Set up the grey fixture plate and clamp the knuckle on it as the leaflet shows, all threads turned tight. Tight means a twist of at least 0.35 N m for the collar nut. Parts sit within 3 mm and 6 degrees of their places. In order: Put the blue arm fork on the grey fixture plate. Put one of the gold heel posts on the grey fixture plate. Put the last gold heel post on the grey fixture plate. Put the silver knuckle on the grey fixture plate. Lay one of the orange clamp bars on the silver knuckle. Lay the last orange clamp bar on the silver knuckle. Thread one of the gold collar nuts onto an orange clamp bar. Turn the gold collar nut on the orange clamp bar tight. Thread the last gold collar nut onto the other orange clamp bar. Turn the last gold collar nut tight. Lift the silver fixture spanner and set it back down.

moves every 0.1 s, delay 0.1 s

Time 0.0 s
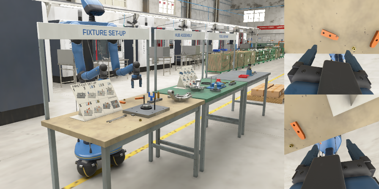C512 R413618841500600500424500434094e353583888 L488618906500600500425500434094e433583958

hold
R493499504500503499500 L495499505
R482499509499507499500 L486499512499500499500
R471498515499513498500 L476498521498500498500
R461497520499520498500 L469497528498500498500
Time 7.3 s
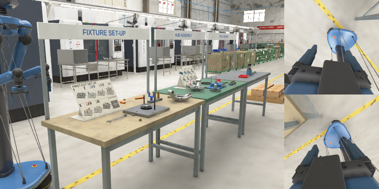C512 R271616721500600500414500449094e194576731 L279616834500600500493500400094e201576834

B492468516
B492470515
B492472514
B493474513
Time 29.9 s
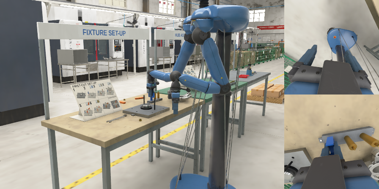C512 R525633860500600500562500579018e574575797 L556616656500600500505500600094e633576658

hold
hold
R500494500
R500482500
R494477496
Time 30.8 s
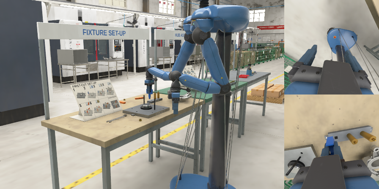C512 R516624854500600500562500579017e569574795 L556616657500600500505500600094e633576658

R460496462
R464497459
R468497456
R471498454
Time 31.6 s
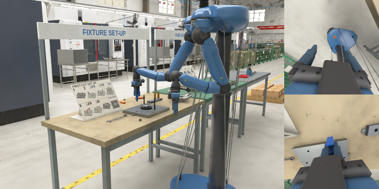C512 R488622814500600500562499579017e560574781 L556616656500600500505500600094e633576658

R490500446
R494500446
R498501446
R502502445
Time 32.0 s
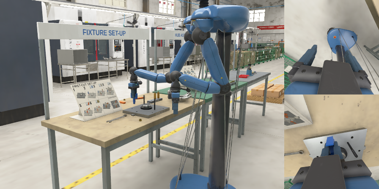C512 R484622793500600500562500579017e561575774 L556616656500600500505500600094e633576658

R506503445
R509503449
R512504454
R511505463
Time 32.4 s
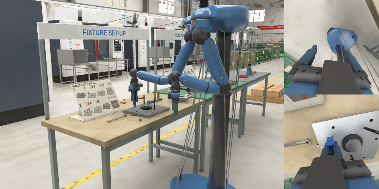C512 R487623766500600500562500579017e567578764 L556616656500600500505500600094e633576658

R509507475
R506506486
hold
hold
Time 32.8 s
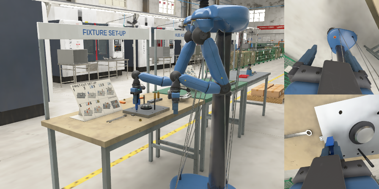C512 R491626756500600500562500579017e569579763 L556616656500600500505500600094e633576658

R500499500
hold
hold
R500501500
R500502500
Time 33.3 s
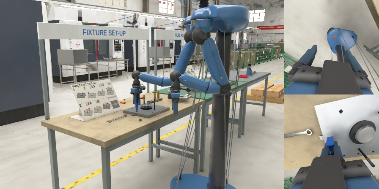C512 R491626756500600500562500579017e569579763 L556616656500600500505500600094e633576658

R500504500
R500506500
R500508500
R500508499
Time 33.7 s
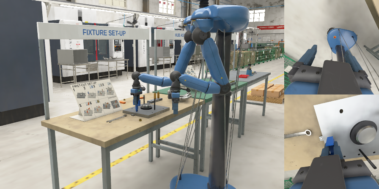C512 R491629756500600500562500579017e570579763 L556616656500600500505500600094e633576658

R500508499
R500508500
R500506500
R500505500
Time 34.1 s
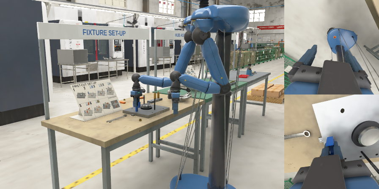C512 R491632756500600500562500579017e570579763 L556616656500600500505500600094e633576658

hold
hold
hold
R500503500500501500527
hold
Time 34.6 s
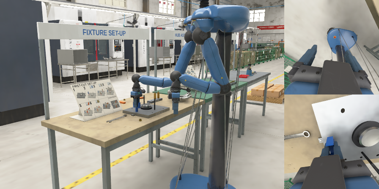C512 R491633756500600500562500579017e570579763 L556616656500600500505500600094e633576658

hold
hold
hold
hold
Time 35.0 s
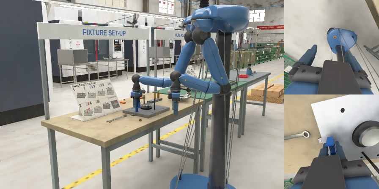C512 R491634756500600500562500578041e570579762 L556616656500600500505500600094e633576658

R501497500
R501485500
R501473501
R503469504
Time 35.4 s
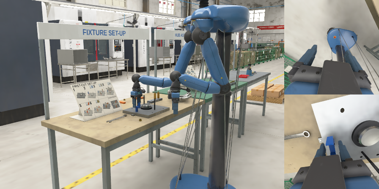C512 R491629756500600500562500578044e570579763 L556616656500600500505500600094e633576658

R508472510
R518479523500502500500
R527485535500504500500
R530489541500504501500
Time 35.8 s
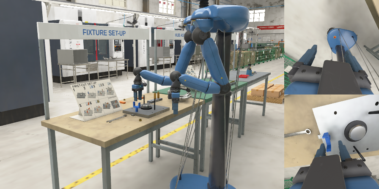C512 R496618764499600500564500577044e575581765 L555616656500600500505500600094e633576658

R529492544501505503500
R528493546501505504500
R527493546502505503500
R525494547502506503500
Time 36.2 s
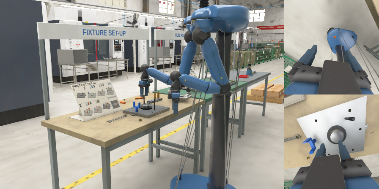C512 R509614783494600500569504572044e587583768 L556616657500600500505500600094e633576658

R525495548502507502500
R524495549503507501500
R523495550503507501500
R522496551502507501500
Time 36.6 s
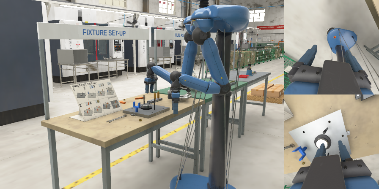C512 R520611804491600504576504565044e591584770 L556616656500600500505500600094e633576658

R521496551502507500500
R520497551502507499500
R520498551502507499500
R519499552501507499500
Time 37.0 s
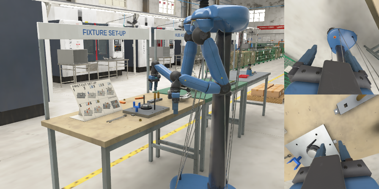C512 R529610827491599506582504556044e589583775 L556616656500600500505500600094e633576658

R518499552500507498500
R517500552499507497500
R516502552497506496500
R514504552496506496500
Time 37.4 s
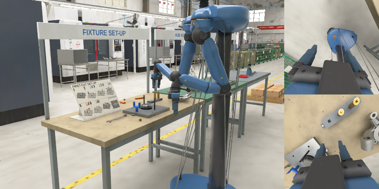C512 R537609849495600505588502548044e583580789 L556616656500600500505500600094e633576658

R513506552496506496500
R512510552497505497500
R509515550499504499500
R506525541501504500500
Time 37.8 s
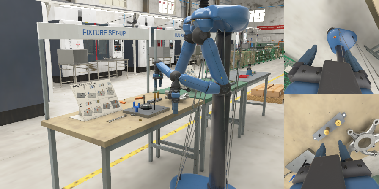C512 R542613872500600499591500541044e579572806 L556616657500600500505500600094e633576658

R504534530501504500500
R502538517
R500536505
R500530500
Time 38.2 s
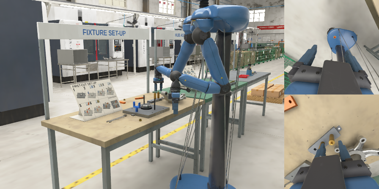C512 R544628883500600499593500537044e578569811 L556616657500600500505500600094e633576658

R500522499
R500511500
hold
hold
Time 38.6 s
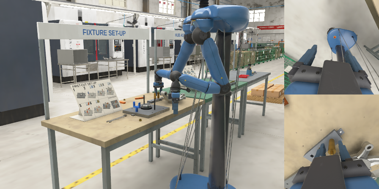C512 R543636883500600500593500537044e578569811 L556616656500600500505500600094e633576658

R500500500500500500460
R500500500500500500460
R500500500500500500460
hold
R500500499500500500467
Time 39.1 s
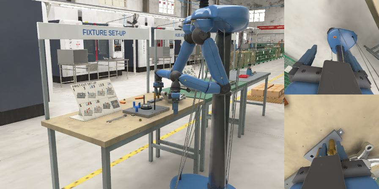C512 R544636883500600500593500537022e578569811 L556616656500600500505500600094e633576658

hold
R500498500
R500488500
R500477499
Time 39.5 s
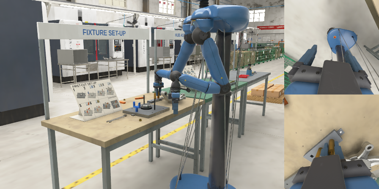C512 R543634883500600500593500537021e578569811 L556616657500600500505500600094e633576658

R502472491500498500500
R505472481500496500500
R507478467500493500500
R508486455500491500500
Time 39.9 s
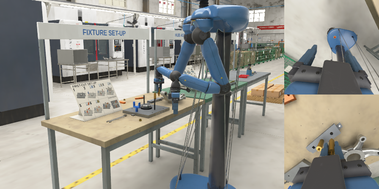C512 R545623875500600500591500542021e581574803 L556616657500600500505500600094e633576658

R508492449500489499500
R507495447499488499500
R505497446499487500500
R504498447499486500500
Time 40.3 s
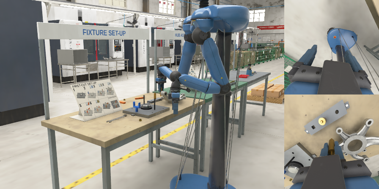C512 R548620852500600501581500558021e588581785 L556616656500600500505500600094e633576658

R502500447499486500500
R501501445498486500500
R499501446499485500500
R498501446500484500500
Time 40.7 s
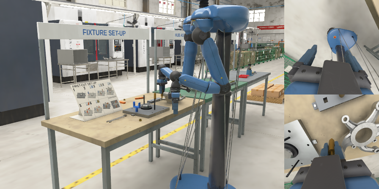C512 R549620831500600500569500573021e594584772 L556616657500600500505500600094e633576658

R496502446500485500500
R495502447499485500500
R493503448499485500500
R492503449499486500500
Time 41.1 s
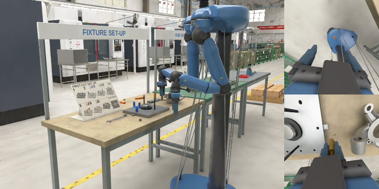C512 R546622804500600501547499588021e608584759 L556616656500600500505500600094e633576658

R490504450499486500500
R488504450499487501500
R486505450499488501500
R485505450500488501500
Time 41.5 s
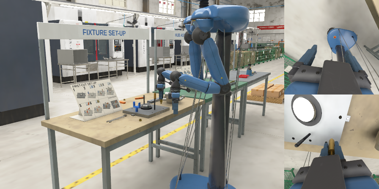C512 R542624782500600500528500596021e616583760 L556616656500600500505500600094e633576658

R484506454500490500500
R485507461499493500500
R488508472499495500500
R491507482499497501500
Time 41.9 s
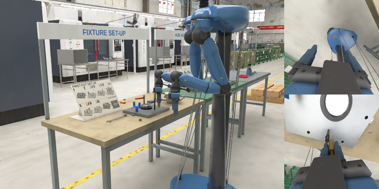C512 R536626766501600501517499599021e615583764 L556616656500600500505500600094e633576658

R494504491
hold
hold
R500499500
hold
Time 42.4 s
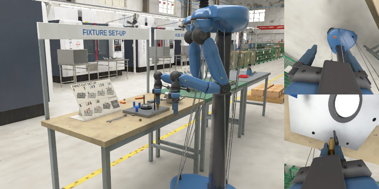C512 R535628763500600500515500599021e613583765 L556616656500600500505500600094e633576658

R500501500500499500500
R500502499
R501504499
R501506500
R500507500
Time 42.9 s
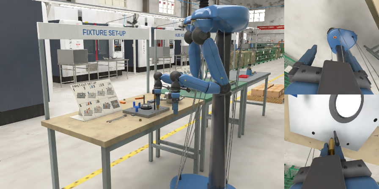C512 R535630762500600500514500599021e614583765 L556616656500600500505500600094e633576658

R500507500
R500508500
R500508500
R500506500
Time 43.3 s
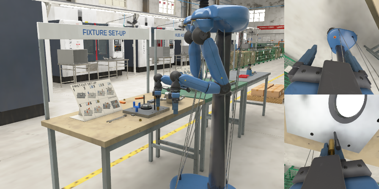C512 R535634762500600500514500599021e614583765 L556616656500600500505500600094e633576658

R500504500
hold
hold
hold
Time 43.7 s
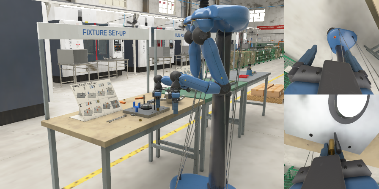C512 R535635762500600500514500599021e614583765 L556616656500600500505500600094e633576658

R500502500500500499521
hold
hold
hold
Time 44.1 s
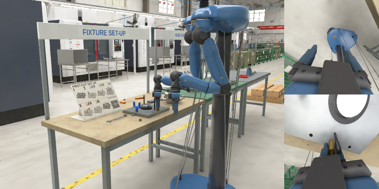C512 R535635762500600500514500599021e614583765 L556616656500600500505500600094e633576658

hold
hold
R501498500
R501485500
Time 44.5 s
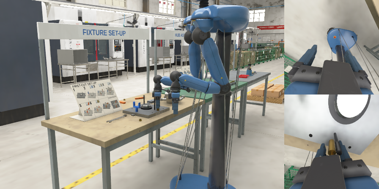C512 R535635762501600500514500599042e614583765 L556616656500600500505500600094e633576658

R500471500500500501500
R498459502500501504500
R498452506500503506500
R498453517500506508500
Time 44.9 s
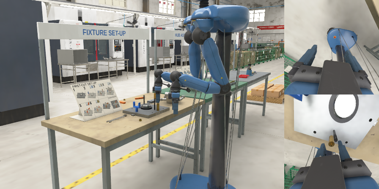C512 R534618764495600500516501599042e614583765 L556616656500600500505500600094e633576658

R497458529501507510500
R498469541502508509500
R498480549503510506500
R498490554503511503500
